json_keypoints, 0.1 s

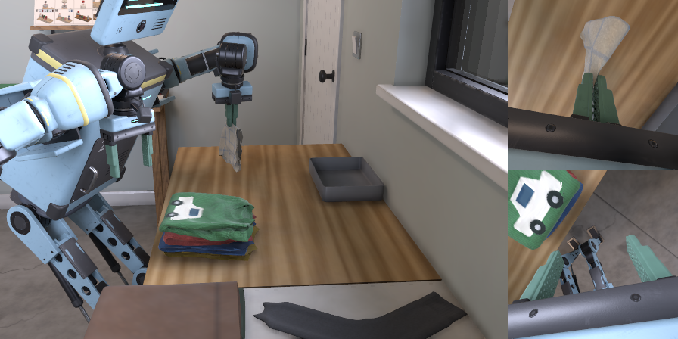R 341 -299 221, -1 -1 -100, -34 -94 1, 79. L 391 180 198, -10 15 -98, 80 60 1, 4. Base. Camera 920 -1174 602, -30 88 -36, 95 32 0
{"right": {"points": [341.4, -298.4, 340.9, 357.4, -252.8, 220.5, 323.9, -345.6, 221.3]}, "left": {"points": [402.7, 162.0, 316.1, 400.2, 187.2, 198.3, 381.3, 172.9, 198.0]}, "base": [0.0, 0.0, 0.000]}

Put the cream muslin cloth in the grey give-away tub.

{"right": {"points": [341.7, -298.7, 340.8, 357.7, -253.1, 220.4, 324.3, -345.8, 221.2]}, "left": {"points": [411.5, 165.7, 320.9, 411.9, 191.6, 203.1, 391.2, 177.8, 202.6]}}
